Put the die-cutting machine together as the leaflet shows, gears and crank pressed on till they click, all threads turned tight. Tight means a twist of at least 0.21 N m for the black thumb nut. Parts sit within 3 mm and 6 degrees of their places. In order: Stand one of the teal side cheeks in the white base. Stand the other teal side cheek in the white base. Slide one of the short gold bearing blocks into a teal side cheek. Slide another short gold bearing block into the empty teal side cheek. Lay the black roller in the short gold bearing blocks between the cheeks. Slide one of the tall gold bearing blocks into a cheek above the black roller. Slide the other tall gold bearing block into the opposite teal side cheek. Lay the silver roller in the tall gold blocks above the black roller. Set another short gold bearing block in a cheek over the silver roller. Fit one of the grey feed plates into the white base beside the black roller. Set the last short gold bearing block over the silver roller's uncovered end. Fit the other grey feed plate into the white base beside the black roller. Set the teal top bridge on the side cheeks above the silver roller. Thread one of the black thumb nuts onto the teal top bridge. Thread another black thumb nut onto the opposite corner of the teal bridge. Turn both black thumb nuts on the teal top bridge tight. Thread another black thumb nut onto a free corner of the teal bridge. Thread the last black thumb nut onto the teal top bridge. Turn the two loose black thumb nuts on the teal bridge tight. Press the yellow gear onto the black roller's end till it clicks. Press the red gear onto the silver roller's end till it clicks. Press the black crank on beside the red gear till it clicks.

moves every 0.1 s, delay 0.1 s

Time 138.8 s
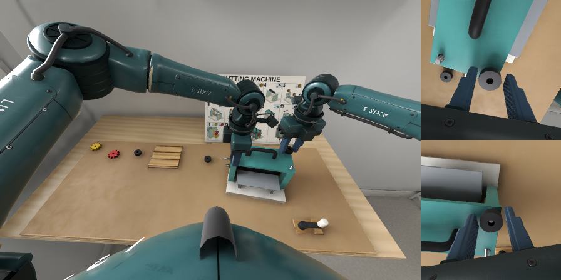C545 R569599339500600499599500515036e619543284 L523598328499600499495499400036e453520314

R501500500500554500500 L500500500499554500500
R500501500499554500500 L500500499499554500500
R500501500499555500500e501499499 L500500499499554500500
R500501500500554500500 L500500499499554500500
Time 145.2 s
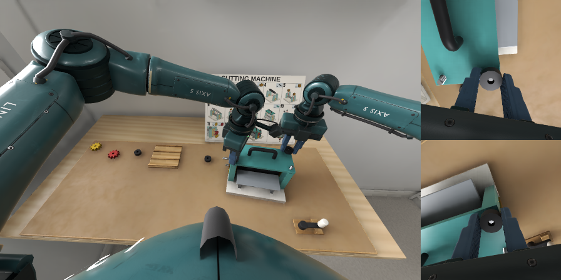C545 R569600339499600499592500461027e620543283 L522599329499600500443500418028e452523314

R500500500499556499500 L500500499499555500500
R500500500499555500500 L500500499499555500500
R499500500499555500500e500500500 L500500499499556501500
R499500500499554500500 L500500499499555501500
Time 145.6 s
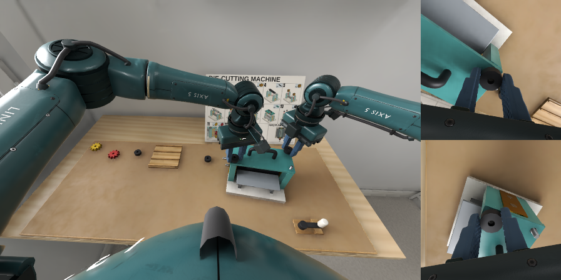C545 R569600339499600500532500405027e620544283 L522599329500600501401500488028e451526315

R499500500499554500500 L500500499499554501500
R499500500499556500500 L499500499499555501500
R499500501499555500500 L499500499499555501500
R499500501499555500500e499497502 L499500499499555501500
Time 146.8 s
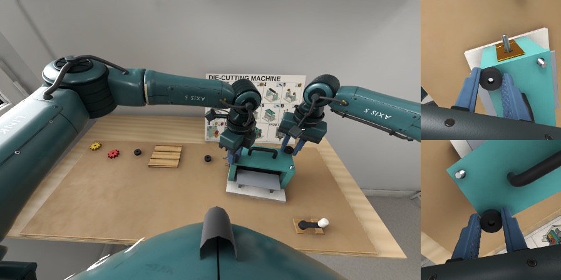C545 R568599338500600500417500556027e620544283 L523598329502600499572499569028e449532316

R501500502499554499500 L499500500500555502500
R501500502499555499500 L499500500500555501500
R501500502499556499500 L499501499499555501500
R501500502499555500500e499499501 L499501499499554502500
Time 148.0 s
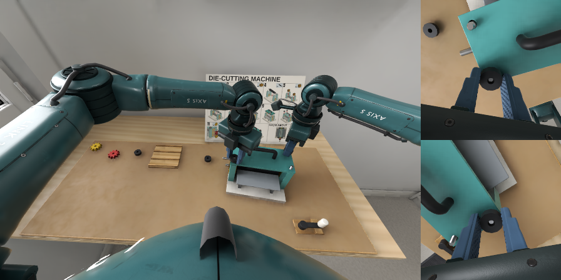C545 R568600339500600500542500591028e619546283 L522599329500600499580499440031e449535316

R500500499500445500500 L500500500501445500500
R500500499500445500500e501497499 L500500500501445500500
R500500499500446500500 L499500500500446500500
R500500500500446500500 L500500500500446500500e501495500
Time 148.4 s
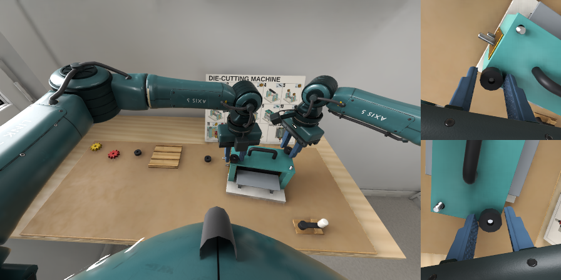C545 R568600339501600500461500592036e619546283 L522599329500600499598500519036e449534316

R501500500500444500500 L500500500501445500500
R501500500500445501500 L500500500501446500500
R501500499500445501500 L500500500501445500500
R500500500501446500500 L500500500501445500500e501493499
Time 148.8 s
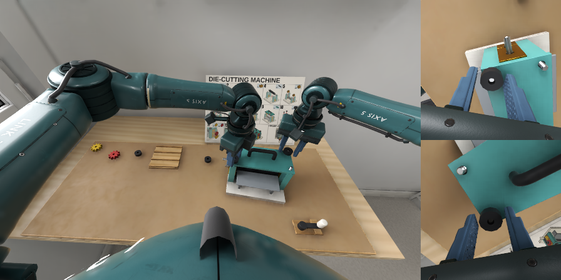C545 R569601339500600500406500533036e620546283 L522600329501600499552500585036e449533316

R500500500501445500500e501496500 L500500499500445499500
R501500500500445500500 L500500499500445499500
R501499501500445501500 L500500500501445500500
R500500500500446501500 L501500500501446500500
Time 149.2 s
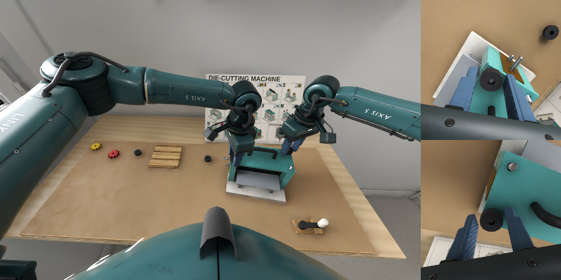C545 R569600339500600500412500452036e620544283 L522599328501600500471501596036e449530315

R500500500501446500500 L501500500500445500500
R500500500501445500500 L500500500500445500500
R500500501500446500500 L500500500501446500500e504493499
R500501501500445500500 L500500500501445500500
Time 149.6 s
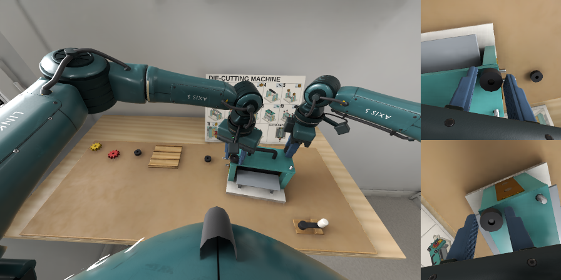C545 R569600339499600500476500403036e620544283 L522599328500600500410500543036e450528315

R500500501500445501500 L500499500500446500500
R500500501500446501500e500497500 L500500500500446500500
R500500500501446500500 L500500500501446500500
R499500500501445500500 L500500500501445500500
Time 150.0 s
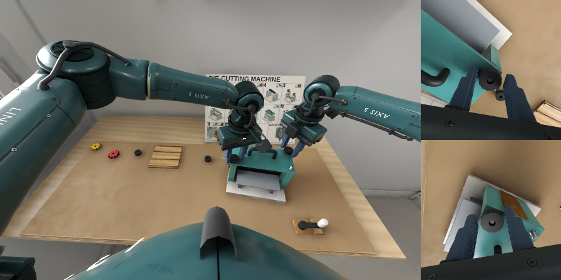C545 R569600339499600499556500417036e620544283 L522599328499600500407499462036e451526315

R499500500500445500500 L501500500501445500500
R499500501500445500500 L501500501500445500500
R500500501501449500500 L500500500500449499500e503490497
R500500500500468500500e500496501 L500500500501468500500
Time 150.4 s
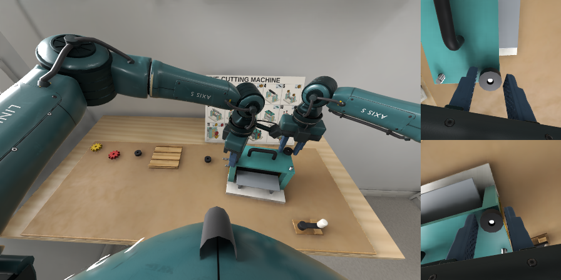C545 R569601339500600499599500485036e619544284 L523600328499600500465499406036e453524314

R500500499500490500500 L500499500500490500500
hold
R500500500500500500500 L499500500500500500500
hold
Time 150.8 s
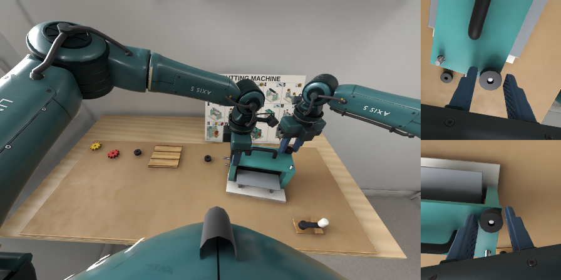C545 R569599339500600499599500514036e619542284 L523598329499600499493499400036e453520314

hold
R501500500500523500464 L500500500500523500464
R501500500500547500500 L500500500500547500500
R501500500499554500500 L500501500499554500500
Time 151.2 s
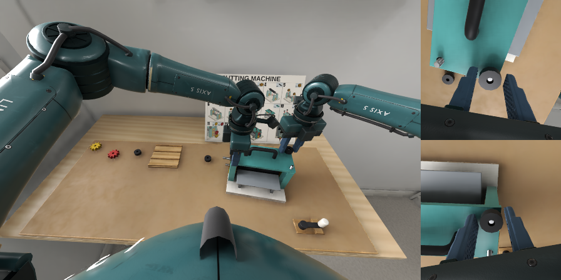C545 R569599339500600499600500500032e620542284 L522598328499600500480500402034e453521314

R501500500499555500500 L501500499499555500500
R500500500500555500500 L500500499499555500500
R500500500500555499500 L500500498499555501500
R500500500499555499500 L500500498499555501500
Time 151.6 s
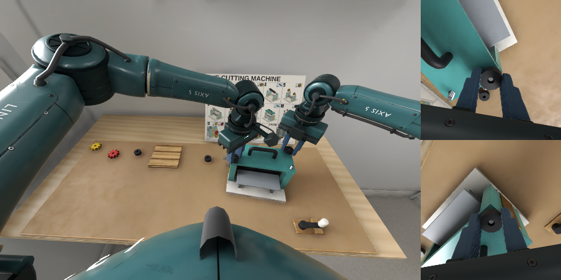C545 R569599339499600499568500426027e620543283 L522598329500600501414500449026e451524314

R500500500499555500500e500498500 L500500498499556501500
R500500500500555500500 L500500498499555501500
R499500500500555499500 L499500498499555501500
R499500500499554499500 L499501498499554502500
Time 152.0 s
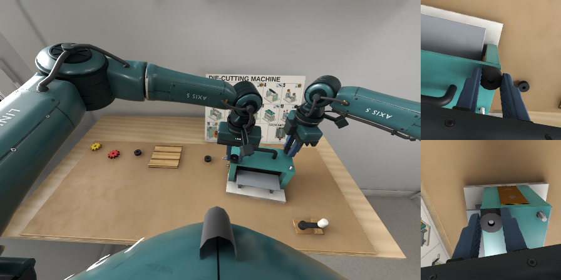C545 R569600339499600500490500400027e620543282 L522599329501600501405501530026e450527315

R499500501499555500500 L499501498499555502500
R499500501500555500500 L499501499499555502500
R499500501500556500500 L499501499499555502500
R499500501500555500500e499500501 L499501499499555502500
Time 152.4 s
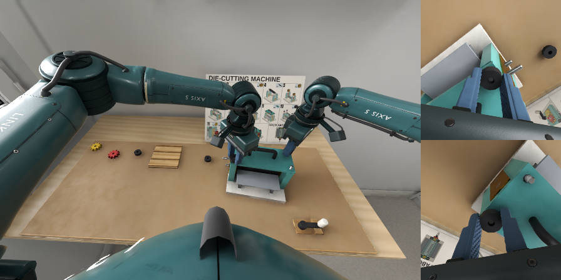C545 R569600338499600500420500440027e620544282 L523599329502600501458500591026e449530316

R499500502499554500500 L498501499500555502500
R499500502499555500500 L498501499500555501500
R499500502500555500500 L498501500500554501500
R500500502500555500500 L498501500500554501500
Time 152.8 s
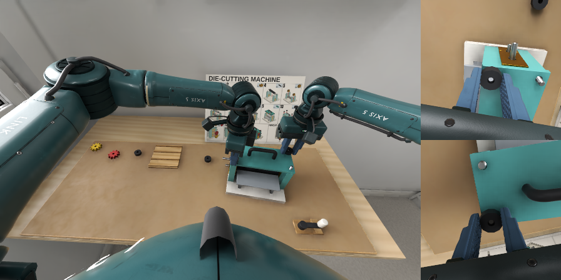C545 R568600338500600500402500519027e620545283 L523599329502600499539500592026e449532316

R500500501500555499500e499500501 L499501500500555501500
R500500502500555499500 L499501500500555502500
R500500502499555499500 L499501500500555502500
R500500502499555499500 L499501500500555501500
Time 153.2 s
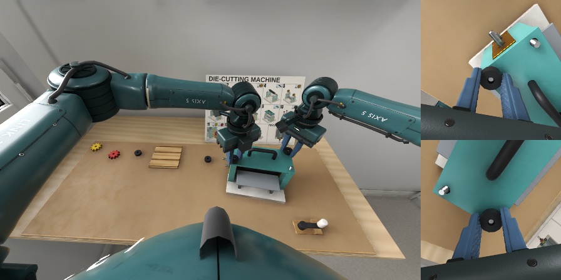C545 R568601338500600500448500586026e620546283 L523600329501600499594499533026e449534316

R500500502499555499500e499499502 L499501500499555501500
R500500502499555499500 L499501500499555501500
R500500502499551499500 L500501500499551501500
R500500501499532500500 L500501500500532502500
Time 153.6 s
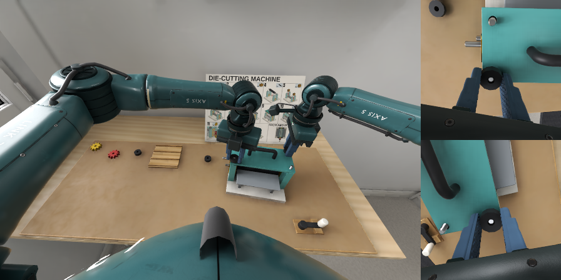C545 R568600339500600500529500596026e619546283 L522599329501600499588499452026e449535316

R500500501
hold
L500501500500500501500
hold
R500500501499496500510 L500501500500496501510
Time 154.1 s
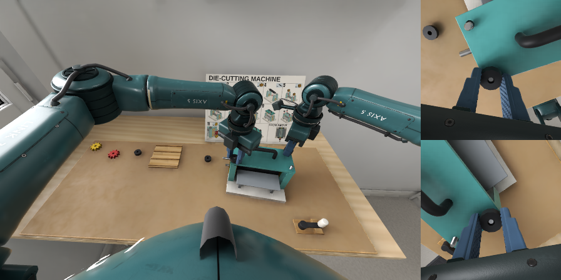C545 R568600339500600500555500584026e619546283 L523599329500600499571499430026e449535316

R500500501499477500500 L500501500500477501500
R500500500499456500500 L500500500500456501500
R500500499500446500500 L499499501501447500500
R500500499500445500500e501495499 L499499500501446500500e498494499
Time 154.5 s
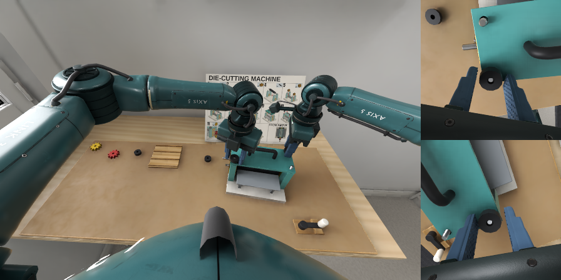C545 R568600339500600499523500597036e619546283 L522599328500600498591500458036e449535316

R500500499500445500500 L500500500500445500500
R500500499500445501500 L500500500500445500500
R500501499500446501500 L500500500501446500500
R500500500501445500500 L500500500501445500500
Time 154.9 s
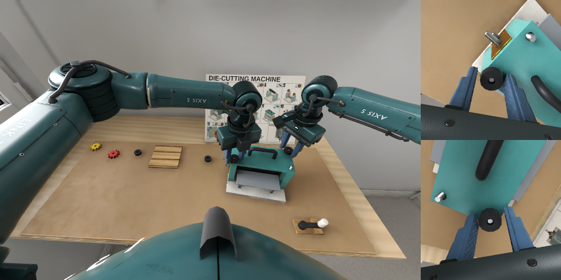C545 R568600339500600500443501582036e619545283 L522599328500600498592500539036e449533316

R500500500501446500500 L500500500501446500500
R501500500501446500500 L500500500500446500500
R501500500500446501500e501496499 L500500500500446499500e499492499
R501500500500445500500 L500500500501445500500
